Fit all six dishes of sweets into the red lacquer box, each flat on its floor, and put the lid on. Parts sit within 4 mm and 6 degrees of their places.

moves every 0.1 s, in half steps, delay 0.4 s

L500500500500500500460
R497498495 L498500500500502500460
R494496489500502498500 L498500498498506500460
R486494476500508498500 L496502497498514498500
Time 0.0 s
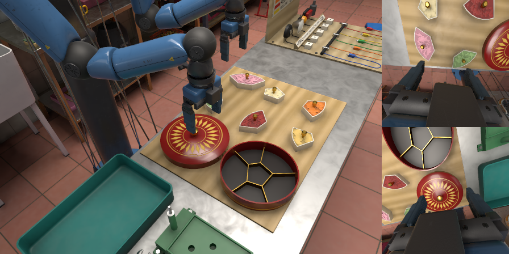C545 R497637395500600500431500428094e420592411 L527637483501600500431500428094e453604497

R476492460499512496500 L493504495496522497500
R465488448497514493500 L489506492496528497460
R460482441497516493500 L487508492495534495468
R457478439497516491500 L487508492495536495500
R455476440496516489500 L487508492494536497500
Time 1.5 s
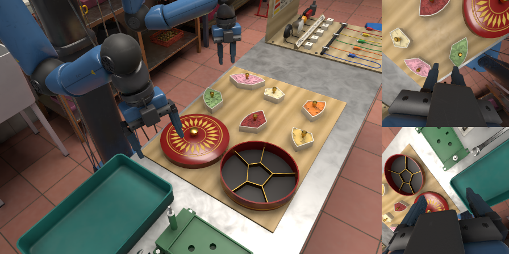C545 R470623361519598488411512456094e399600406 L520643478501599486400500495032e443604499

R442488467497518495500 L485512492494536501500
R442488469496516497500 L485512492493536503500
R443490473496516497500 L485514494493536503500
R447492478496516497500 L487516494493536503500
R454494483496514499500 L485516494493536503500
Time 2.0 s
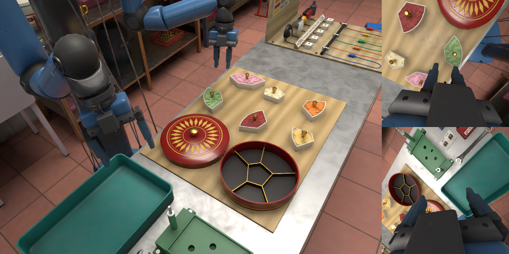C545 R454618351523595481406516471094e390602407 L516646476494598480404500530032e441604499

R464494486498510500500 L485516494495536503500
R473496492498508500500 L484518496495536505500
R484496496 L484520496495536505500
R492498497500502500500 L485522494495536505500
L485524494495536505500
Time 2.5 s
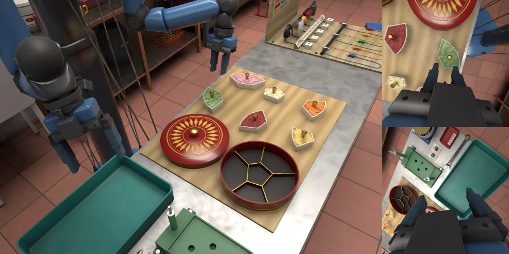C545 R440616344522594474403518484094e384603410 L511651474484596478420500560032e442604499

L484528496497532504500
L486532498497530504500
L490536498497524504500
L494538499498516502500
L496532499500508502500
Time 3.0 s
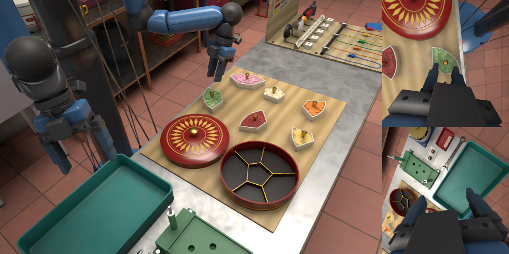C545 R437615343521594474403518487094e383604411 L507657472472594482445500584032e445604499

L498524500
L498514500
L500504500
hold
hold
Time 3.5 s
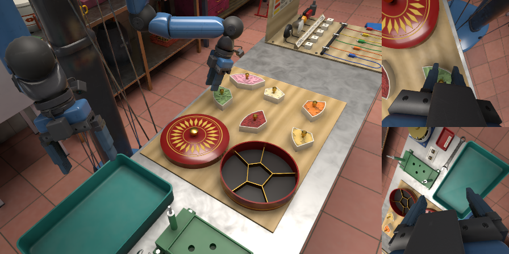C545 R437615343521594474403518487094e383604411 L505667472467593486460500591032e447604498

L515500506
L533500511
L550500518500502500500
L559500523
L550500520
L531498511
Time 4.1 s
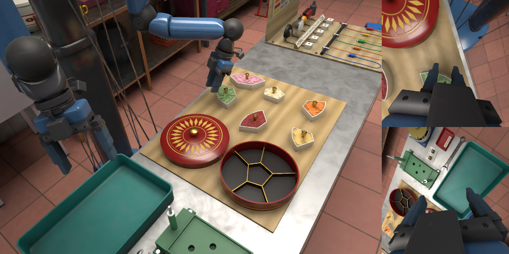C545 R437615343521594474403518487094e383604411 L506667472467593486459500591032e448604498

L514498504500500498500
hold
hold
hold
L500516502
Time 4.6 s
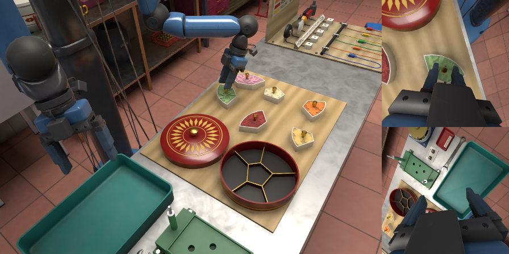C545 R437615343521594474403518487094e383604411 L519668477466593486460500592032e459604496

L500530502
L498536500
L500532500500500500468
L500522500
L500510500
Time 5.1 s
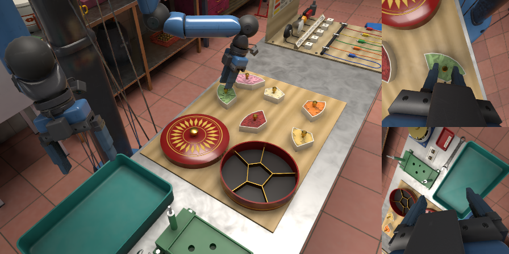C545 R437615343521594474403518487094e383604411 L519669477467593486460500592032e460604496

hold
hold
hold
hold
L500490500
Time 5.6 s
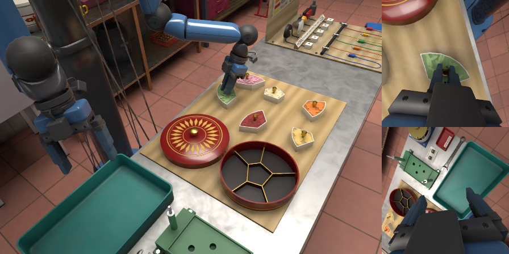C545 R437615343521594474403518487094e383604411 L519676477467593486460500592015e461604496

L500474500500498500500
L501450492500494500500
L503432482500490500500
L507428467500482502500
L512434451500474502500
L517446440500468500500
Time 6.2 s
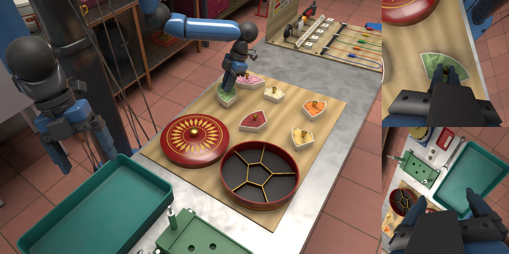C545 R437615343521594474403518487094e383604411 L519672477467593485459500591015e460604496

L518460436500464500500
L518470436498462502500
L518476434498462500500
L518480434500462500500
L518482434500462500500
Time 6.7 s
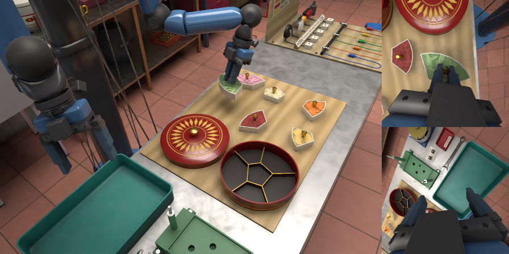C545 R437615343521594473403518487094e383604411 L522655465472594479439500579015e461604495

L518482434498462500500
L520482434498462500500
L520482434500460500500
L518484434500460500500
L518482434500462500500
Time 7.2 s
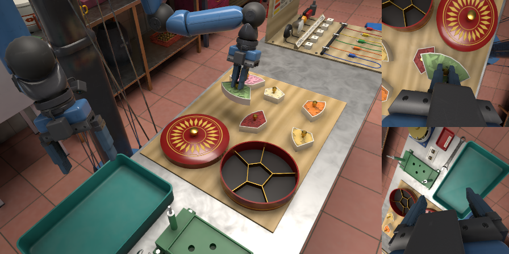C545 R437615343521594473403518487094e383604411 L527649446481593470415500553015e464603493

L520482436500462500500
L520482436498462500500
L518484436498462500500
L520484436500462500500
L520482436500462500500
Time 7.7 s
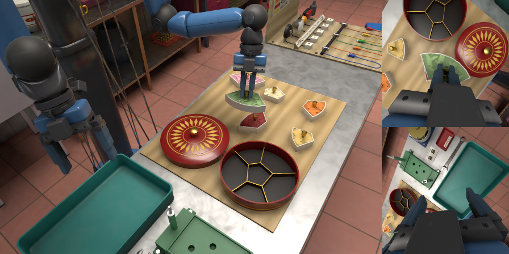C545 R437615343521594473403518487094e383604411 L532644428493594465402500519015e467602488

L518482438500462500500
L518482438500460498500
L520482438500460498500
L520482438500462500500
L520482438500462500500
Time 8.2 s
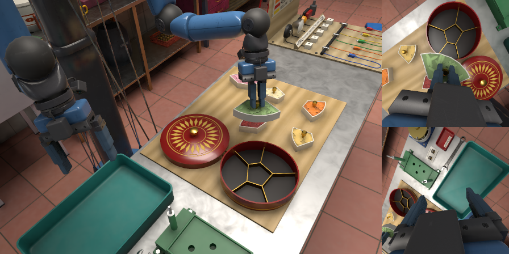C545 R437615343521594473403518487094e383604411 L538640410506593465402500483015e472600481

L518482438498462500500
L518482438498462500500
L518482438500462500500
L518480438500462500500
L517482440500462500500
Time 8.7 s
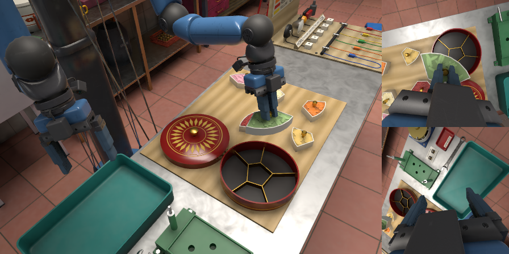C545 R437615343521594473403518487094e383604411 L543636393519593470415501448015e478596469

L517484444500464500500
L514484448500468500500
L513486457500474500500
L509488469500480500500
L505492481498486500500
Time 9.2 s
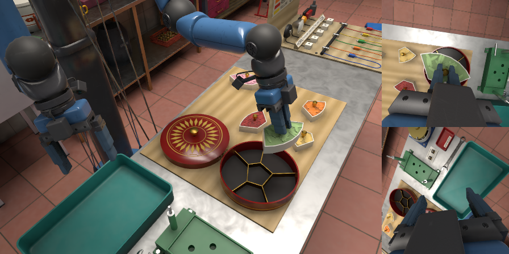C545 R437615343521594473403518487094e383604411 L548631376528594479438500421015e483586454

L502494488498492498500
hold
hold
hold
R500502500 L502502500
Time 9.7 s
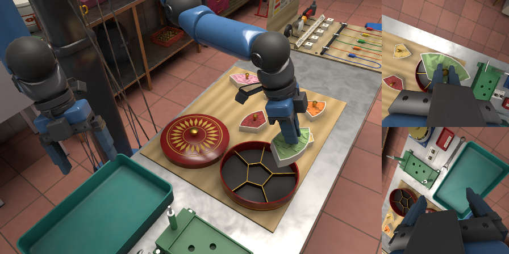C545 R437615343521594474403518487094e383604411 L551629367532593484456500410015e487576443

R500512500e500514502 L502512500e502510498
R500528502e500530500 L500526500e502528498
R500540502e500540502 L498540500e500540500
R500548500e497542506 L500548500e500540500
R500548500e495540505 L500548500e500538500
R498540500e500540502 L500538500e500538500
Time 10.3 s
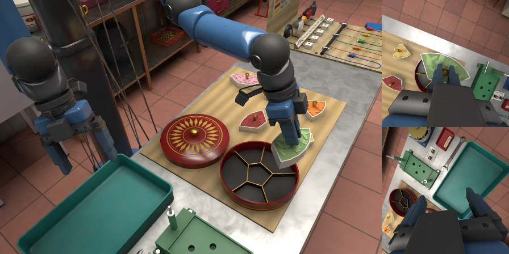C545 R437616343521594473403518487094e383605411 L551630366533593484456500410015e487576442

R498538500e500540500 L498538502e500538500
R500536500e500540500 L498536502e500538500
R500536502e500538500 L500536502e500538500
R500534502e500540500 L500534500e502536498
R500538500e500540500 L500536500e502538498
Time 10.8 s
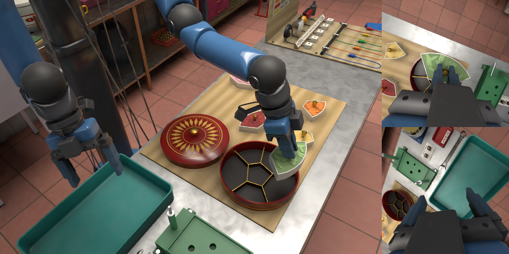C545 R437629343521594474403518487094e382615412 L551642366533593484456500410015e487587442

R500538500e500540500 L500538500e500538498
R500538500e500540500 L500538500e500538500
R500532500e502540498 L500532500e500538500
R500522500e505536493 L500520502e500536500
Re505520495 Le500520500
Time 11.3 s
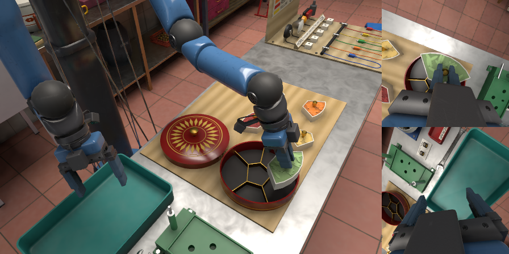C545 R437639343521594473403518487094e382626412 L551653366533593484456500410015e487598442

L500500500
hold
hold
hold
L496512499500500502500
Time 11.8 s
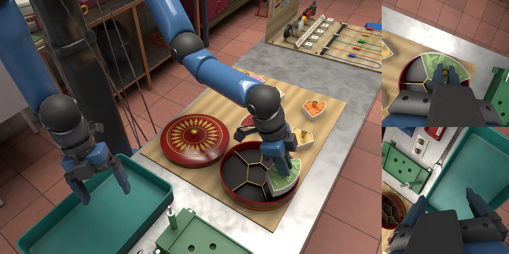C545 R437646343521594474403518487094e383635411 L551660366533593484456500410015e487607442

L494528497
L496540497
L498548500
L500546502
L500538502
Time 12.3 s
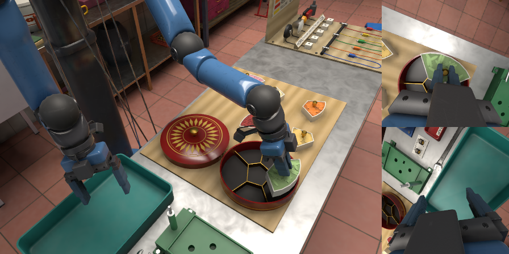C545 R437646343521594474403518487094e383635411 L551661366532593484456500410015e487607442

L500526502
L500516500
L500506500
hold
hold
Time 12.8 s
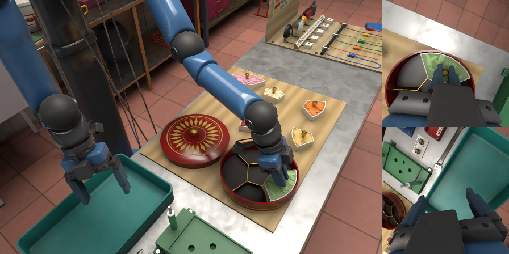C545 R437646343521594474403518487094e383635411 L550673366532594484456500410015e488606441

hold
L500502500502500500517
hold
L500500500
hold
L500498500
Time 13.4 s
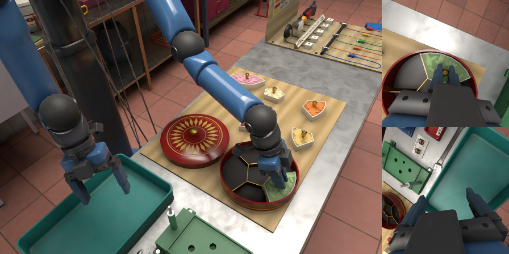C545 R437646343521594474403518487094e383635411 L550674366532593484456500410015e488605441

hold
hold
hold
L500488500
L502476502
L508462513500498502500
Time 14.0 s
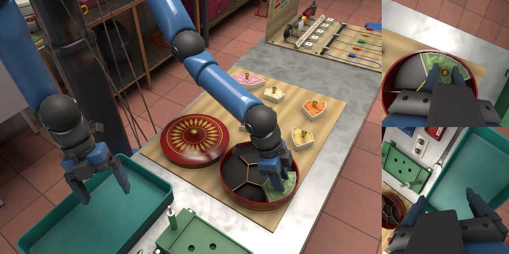C545 R437646343521594474403518487094e383635411 L550675366532594485456501410032e488605440

L516456531500494502500
L530466555502488502500
L545482578501484504500
L551492589501482506500
L553494591501482506500
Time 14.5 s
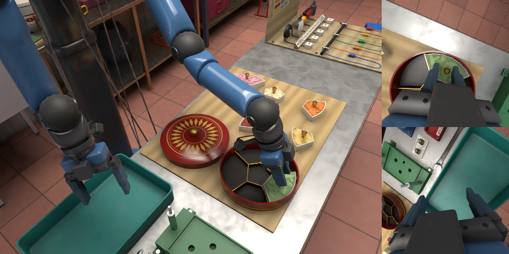C545 R437646343521594474403518487094e383635411 L552668368531594485457500410032e488606442

L551496591503482505500
L549496588503480505500
L549496588501480504500
L551496589501482506500
L551498589501482506500
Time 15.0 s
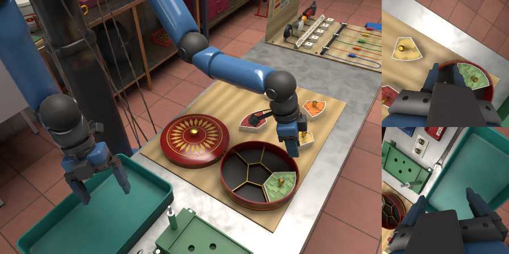C545 R437646343521594474403518487094e383635411 L564664390529595491471499404032e492612452

L551498589501482504500
L551498589501482504500
L549496588501480506500
L549496588501480506500
L549498587499482504500
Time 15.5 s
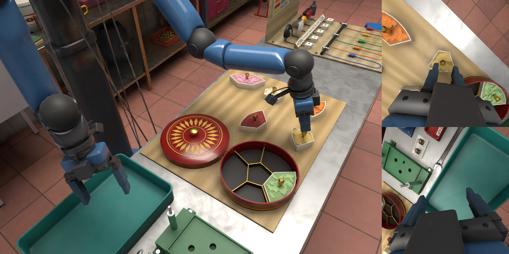C545 R437646343521594474403518487094e383635411 L578663414525597497489499401032e498614462

L546502582499484504500
L541506573499484504500
L534512558499488504500
L524518542502492502500
L513518522502496500500
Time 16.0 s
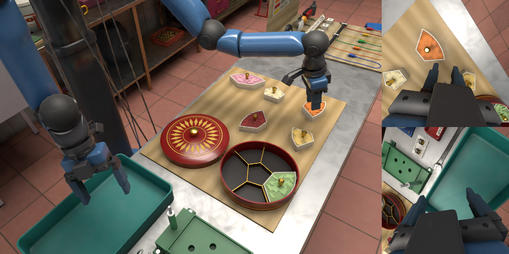C545 R437646343521594474403518487094e383635411 L592663439520598501507499400032e506611470

L501516506500498500500
hold
hold
L500500500
hold
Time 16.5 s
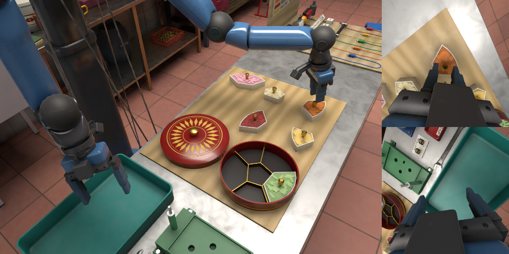C545 R437646343521594474403518487094e383635411 L598667450517598502515500401032e513607475

L500502500
L500512498
L500526498502500500500
L500532500
L500530500500500500468
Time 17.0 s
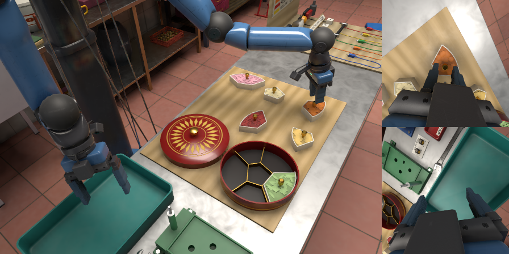C545 R437646343521594474403518487094e383635411 L598668450518598502515500401032e513607475

L498522500
L498510500
hold
L500500500
hold
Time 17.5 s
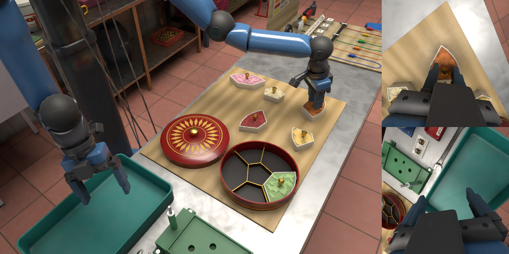C545 R437646343521594474403518487094e383635411 L598675450517598503515500401032e514606475

hold
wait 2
L498490500
L496476497
L490456486500506500500
L478440472500512500500
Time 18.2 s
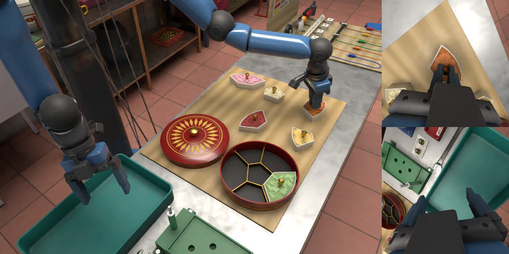C545 R437646343521594474403518487094e383635411 L598676450517598503515500401015e514606475

L459444449500522500500
L444456431500528500500
L437468422500532500500
L437480420500534500500
L436488417500534500500
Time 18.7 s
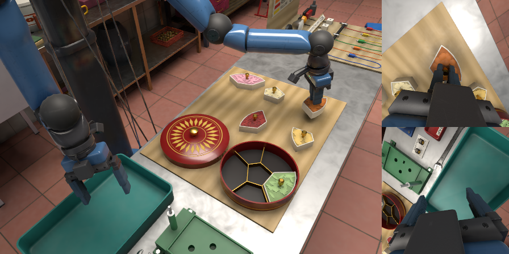C545 R437646343521594474403518487094e383635411 L596667447518598502511500401015e511609474

L436492417500534500500
L434494417500534500500
L434494417500534502500
L434496417500534502500
L434496417500534500500
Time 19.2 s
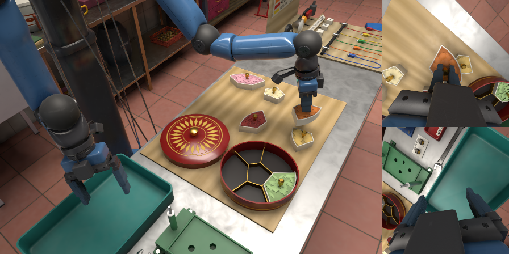C545 R437646343521594474403518487094e383635411 L579659426518598497481500402015e501614468

L434496417500534500500
L434496417500534500500
L434496417500536500500
L434494417498536500500
L434494417498534500500
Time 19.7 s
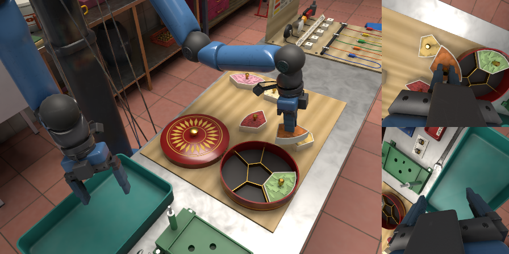C545 R437646343521594474403518487094e383635411 L559658401516598491447501415015e492615458

L434496419500532500500
L437498424500532500500
L444502431500530502500
L454506444500524502500
L466510458500516500500
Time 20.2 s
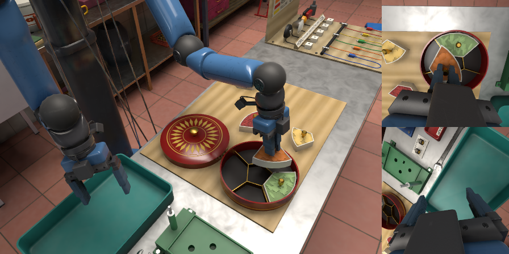C545 R437646343521594474403518487094e383635411 L543657380513598487425501434015e487613450

L481514479498508500500
L495514493498504500500
L500508500
hold
hold
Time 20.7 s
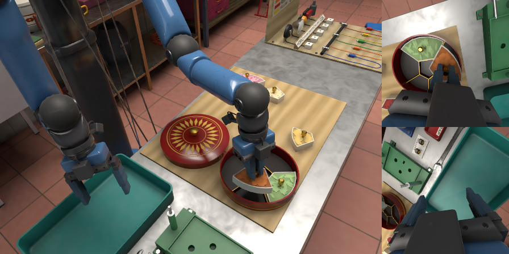C545 R437646343521594474403518487094e383635411 L529659363509598485411501454015e484607440

L502510502
L502524502502498502500
L502538500
L500544500
L500542500
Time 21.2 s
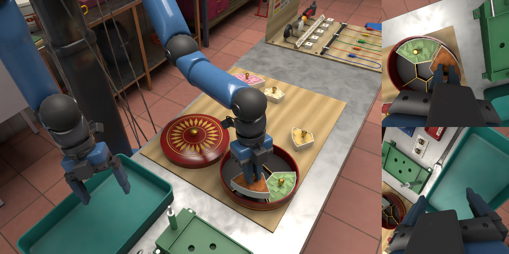C545 R437646343521594474403518487094e383635411 L528661362509598484410501456015e483607440

L500536500
L500524500
L498514502
hold
L500500500
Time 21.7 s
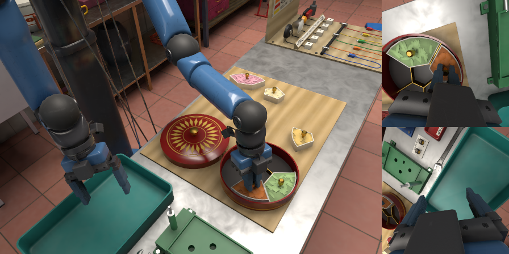C545 R437646343521594474403518487094e383635411 L529671362508599485411500455015e484606440

L500500500
hold
L500500500500500500517
hold
L500498500
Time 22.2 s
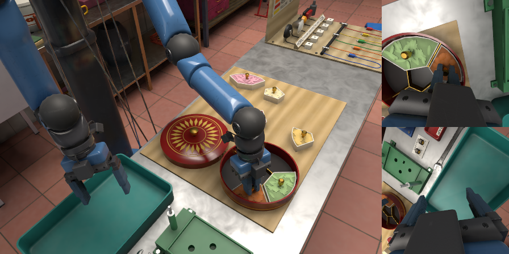C545 R437646343521594474403518487094e383635411 L529675362508599485411500455015e484606439

hold
hold
hold
hold
hold
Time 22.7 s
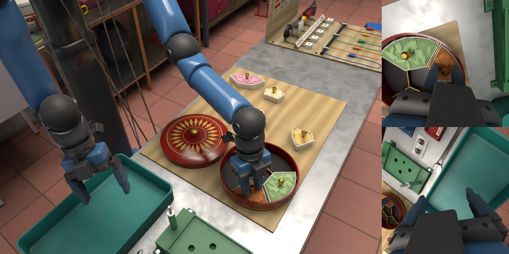C545 R437646343521594474403518487094e383635411 L529675362508599485411500455032e484606439

L500488502
L499476504
L504464517500496500500
L507458535502490500500
L512466567502482500500
L516480592502474500500
L519490602502470502500
L521492602502470502500
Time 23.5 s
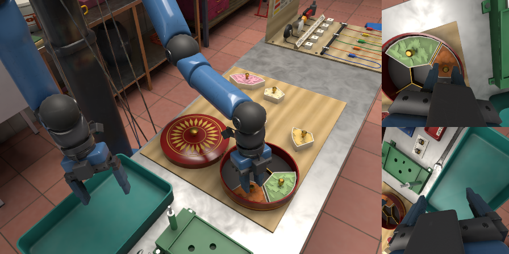C545 R437646343521594474403518487094e383635411 L529670363508599485411500454032e484608441

L520494604502470502500
L518496604504472501500
L519498602504472501500
L521496602502470502500
L520496604502470502500
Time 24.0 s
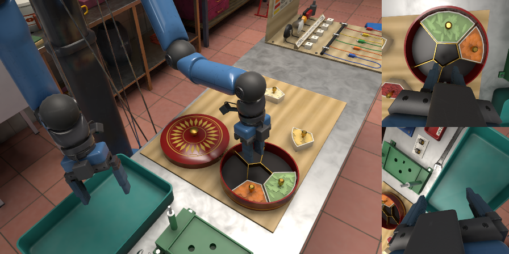C545 R437646343521594474403518487094e383635411 L533664387510599488424500435032e481620457

L519498602502470502500
L516502595502472502500
L515506585502476502500
L512512567502482500500
L509516548502486500500
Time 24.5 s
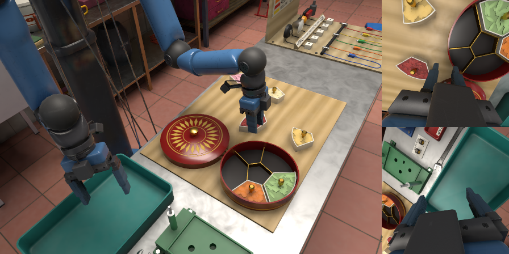C545 R437646343521594474403518487094e383635411 L539663415511599492445500417032e477628472

L504520525
L503516507
L500510500
hold
hold
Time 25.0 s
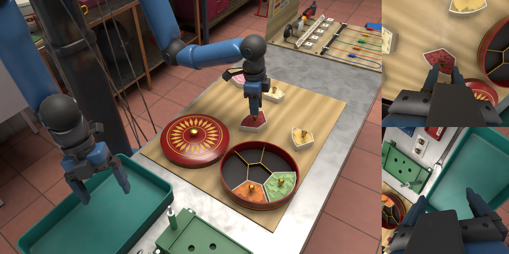C545 R437646343521594474403518487094e383635411 L542665436511599495463500407032e473631482

hold
L498514500
L498528500500498500500
L498534500
L500534500500500500468
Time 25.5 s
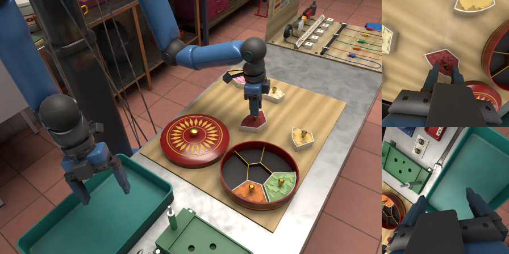C545 R437646343521594474403518487094e383635411 L543667436511599496463500407032e473631482

L500522500
L500510500
hold
hold
hold
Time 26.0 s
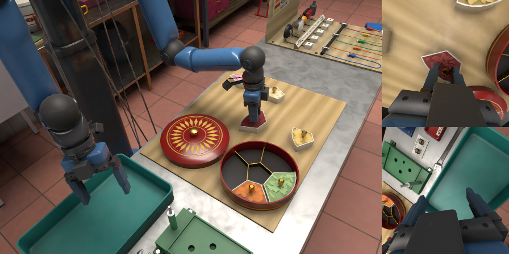C545 R437646343521594474403518487094e383635411 L542675436511599496464500407032e471632483

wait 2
L500488500
L500474500
L501454494500506500500
L502442486500514500500
L504446476500524500500
